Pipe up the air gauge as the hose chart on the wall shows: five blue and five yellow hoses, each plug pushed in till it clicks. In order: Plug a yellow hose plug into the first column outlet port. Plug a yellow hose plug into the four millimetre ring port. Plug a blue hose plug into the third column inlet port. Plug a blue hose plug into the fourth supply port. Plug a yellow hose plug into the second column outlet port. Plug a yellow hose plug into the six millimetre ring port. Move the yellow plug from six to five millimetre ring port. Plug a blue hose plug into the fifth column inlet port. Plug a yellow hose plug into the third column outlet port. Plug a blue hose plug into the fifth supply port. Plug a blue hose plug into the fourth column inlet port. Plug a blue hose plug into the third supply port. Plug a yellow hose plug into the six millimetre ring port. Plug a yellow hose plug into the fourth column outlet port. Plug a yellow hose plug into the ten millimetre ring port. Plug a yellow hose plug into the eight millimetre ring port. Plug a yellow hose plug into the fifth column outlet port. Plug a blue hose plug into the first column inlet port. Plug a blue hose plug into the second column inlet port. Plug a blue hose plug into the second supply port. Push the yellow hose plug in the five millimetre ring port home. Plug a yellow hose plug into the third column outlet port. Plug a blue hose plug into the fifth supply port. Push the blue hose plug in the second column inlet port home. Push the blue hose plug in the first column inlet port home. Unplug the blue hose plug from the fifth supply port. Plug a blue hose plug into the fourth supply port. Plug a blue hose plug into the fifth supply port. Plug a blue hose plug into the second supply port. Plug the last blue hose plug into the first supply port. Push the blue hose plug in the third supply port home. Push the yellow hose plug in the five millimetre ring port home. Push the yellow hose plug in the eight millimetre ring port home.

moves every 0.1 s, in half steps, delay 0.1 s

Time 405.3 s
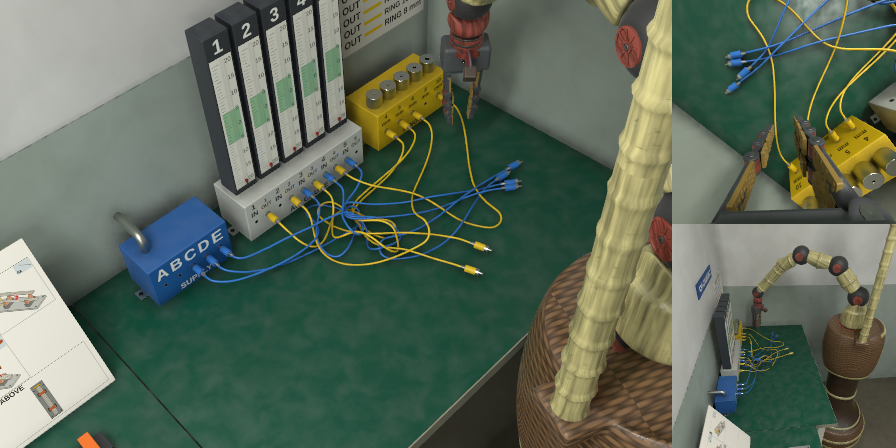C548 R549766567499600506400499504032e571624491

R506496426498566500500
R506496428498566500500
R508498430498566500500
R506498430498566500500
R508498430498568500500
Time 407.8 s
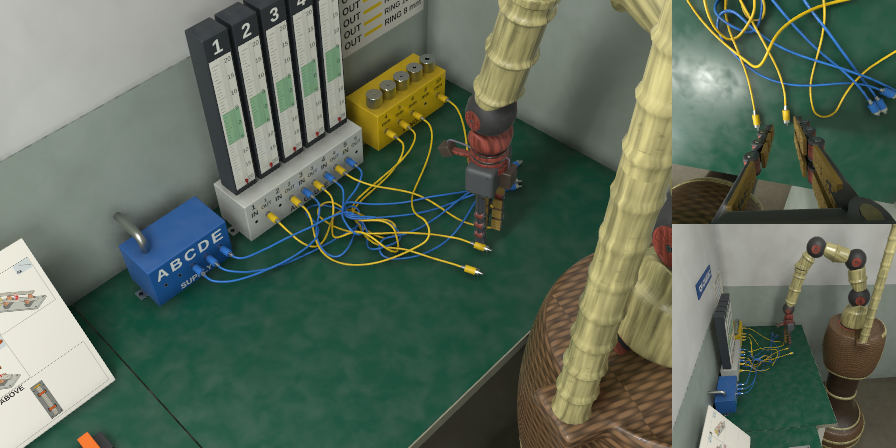C548 R553778497505600498551499586032e565609466

R486554514
R493546507500498502500
R500532500
R502512500
R502500500
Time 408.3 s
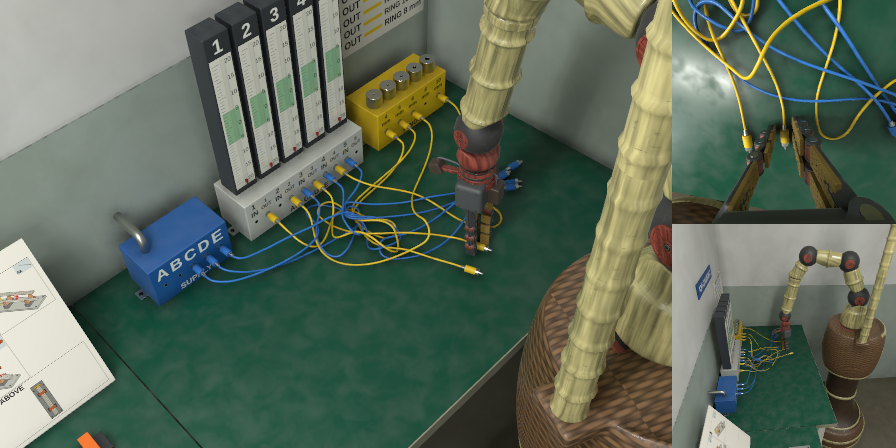C548 R550790500505600497550500587026e561621474

hold
R502498498500500500474
hold
hold
hold
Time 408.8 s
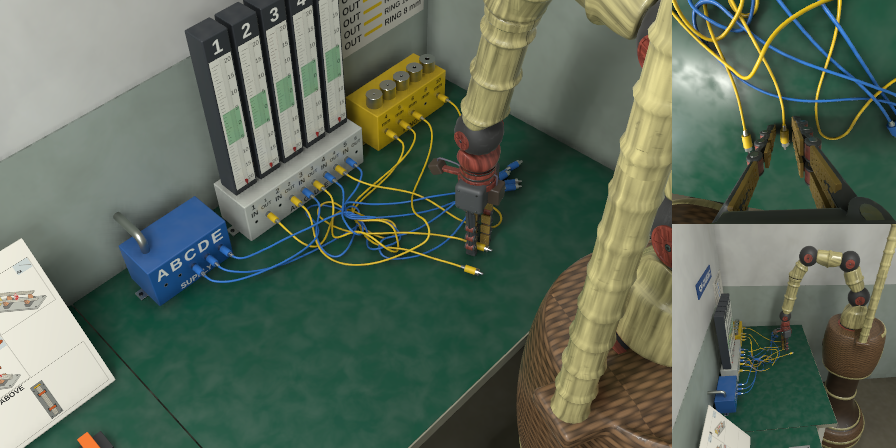C548 R550790500505600497550500587024e561621474

R502498500
hold
hold
hold
hold
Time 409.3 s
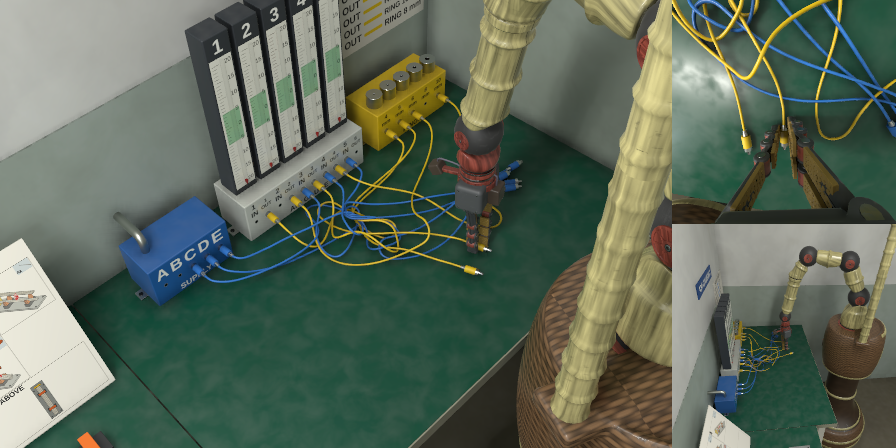C548 R550791500505600497550500587012e561622474

hold
hold
hold
R502498500
hold
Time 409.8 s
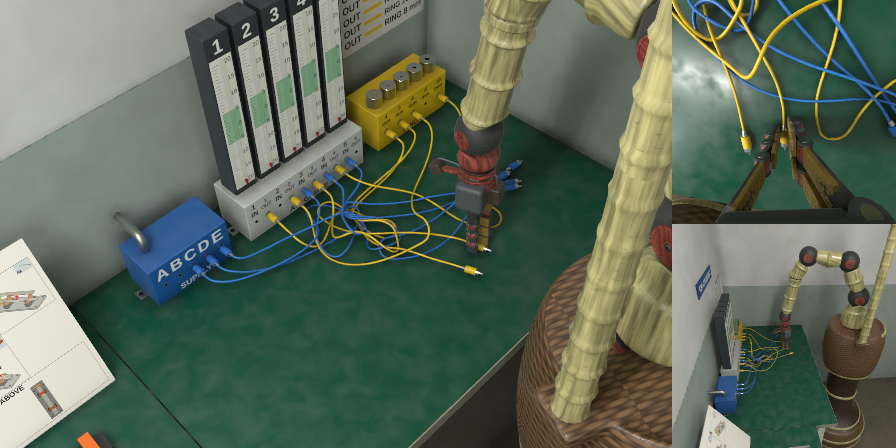C548 R550791500505600497550500587012e561622474

hold
hold
R503474504
R502446512500498500500
R501428520500488500500
R504424526500474500500
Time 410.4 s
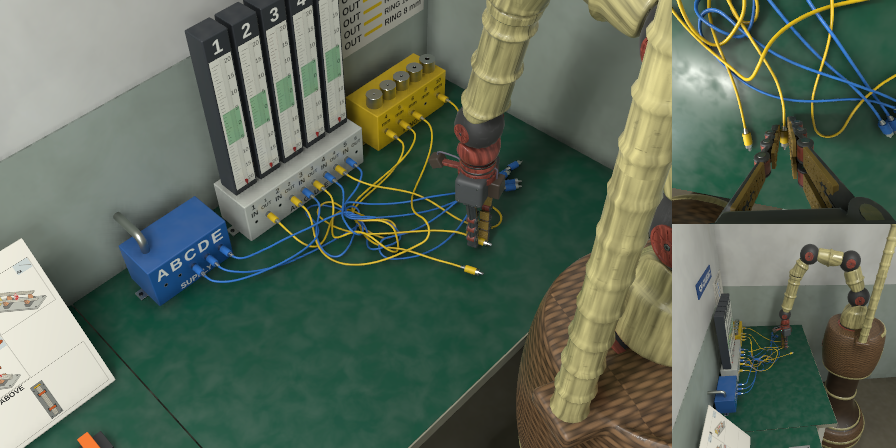C548 R550785502504600498549500587012e562617472

R502430540500458500500
R499440553500448498500
R497458563500442498500
R498472569500438498500
R500484569500436498500
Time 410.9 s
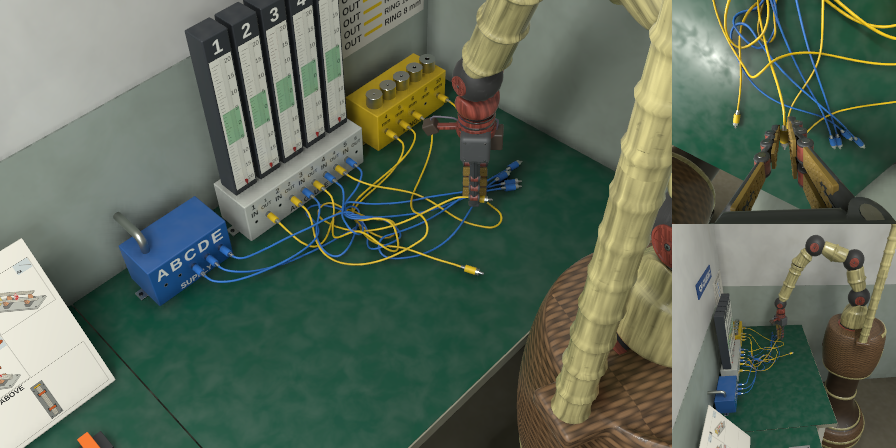C548 R549769514505600500511500599012e566608469

R499492567500436500500
R499496565502436500500
R499494565502436500500
R499494563502434500500
R499496563502434500500
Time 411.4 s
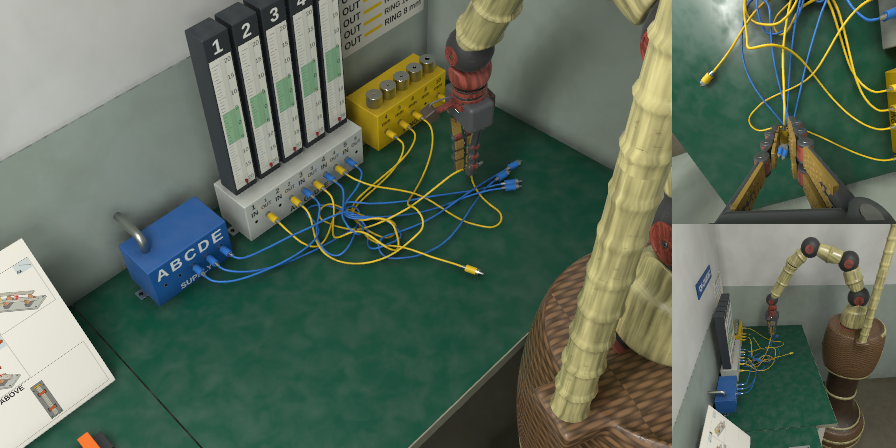C548 R548768532505600502453501588012e567611476

R499498563502434500500
R499496563502434500500
R499496563502434500500
R499496563500434500500
R499496563500434500500
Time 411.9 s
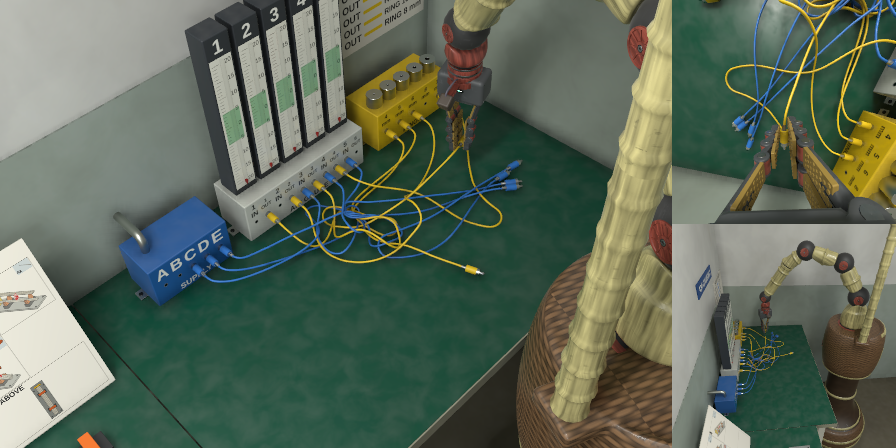C548 R547768550503600505410500544012e568617483

R499496565502434500500
R499496567502436500500
R499496565502436500500
R498498569502436502500
R498504571502438500500
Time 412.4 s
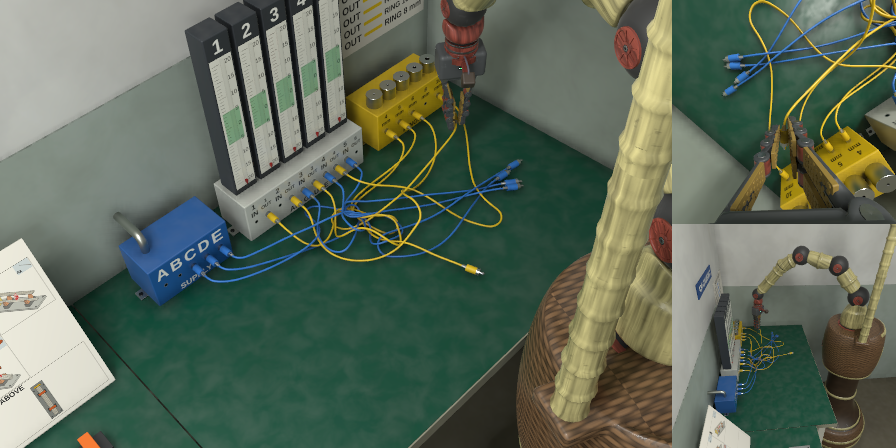C548 R546768568499600505401500484012e569625491

R494514570502440500500
R489524568502444500500
R488536556502454502500
R487544540502468502500
R489542524504482501500
